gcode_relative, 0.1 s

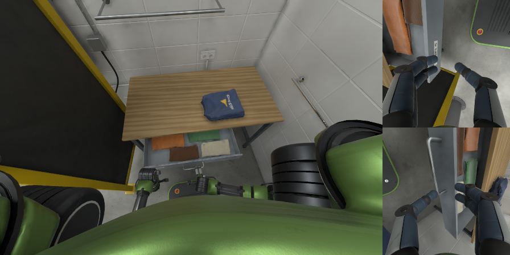R 235 -77 819, 69 -1 -72, 72 0 69, 32, tips 0 -25 145, 12 24 146, -12 24 146. L 228 198 840, 37 0 -93, -93 1 -37, 32, tips 0 25 145, 12 -24 146, -12 -24 146. Base. Head -8 62. Camera 94 -9 1761, 46 -6 -88, -14 -99 0

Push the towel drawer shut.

T1 G91 G1 X0.0 Y0.0 Z0.0 A0.0 B0.0 C0.0 S32.4
T2 G91 G1 X0.0 Y0.0 Z0.0 A0.0 B0.0 C0.0 S32.7
